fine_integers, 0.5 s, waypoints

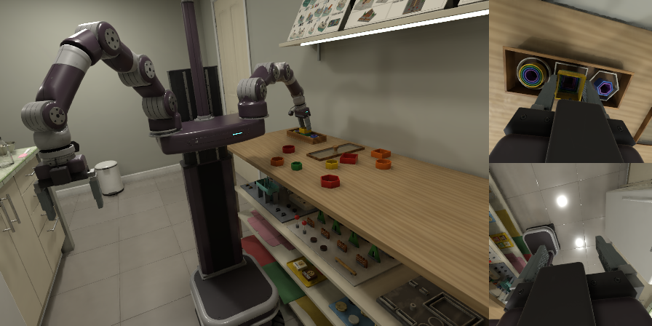R 424 -470 190, 0 0 -100, 0 -100 0, 94. L -271 681 73, 0 24 -97, 100 3 1, 52. Base. Camera 1149 -304 478, -88 34 -33, 39 91 -10
42416,-46956,18979,-31410,0,10,9400,-27108,68120,7254,-20590,-21270,-2583,5152,0,0,0

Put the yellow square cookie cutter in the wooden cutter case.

42410,-46939,18993,-31411,0,24,9400,-27083,68130,4236,-20582,-21256,-2581,4664,-12,-4,0
